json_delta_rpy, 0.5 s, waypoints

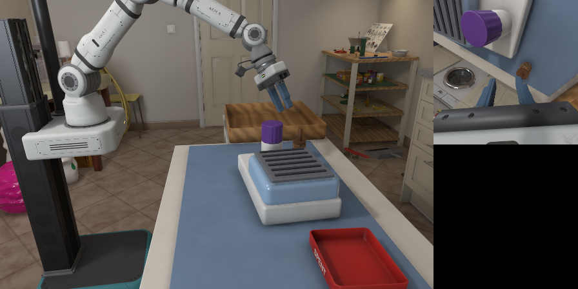R 719 -299 185, 34 -36 -87, -28 85 -45, 36. Base. Camera 417 -1227 444, 9 93 -37, 99 -12 -4

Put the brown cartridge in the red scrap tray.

{"arm": {"position": {"x": 13.6, "y": 20.7, "z": -9.8}, "rotation": {"roll": -17.9, "pitch": 24.0, "yaw": 42.1}}}
